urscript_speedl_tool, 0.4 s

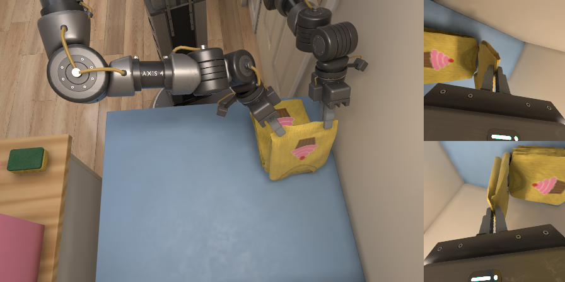R 161 692 328, 58 73 -35, -14 52 84, 6. L 284 694 349, 13 85 -51, 14 -52 -84, 7. Camera 1687, -1 92 40, 100 1 0

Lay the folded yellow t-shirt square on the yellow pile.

speedl(in_tool([-0.010, 0.071, -0.016, 0.09, 0.00, -0.04]), a=5) # right
rq_move(242) # right
speedl(in_tool([0.000, -0.071, -0.019, -0.11, 0.00, -0.01]), a=5) # left
rq_move(242) # left
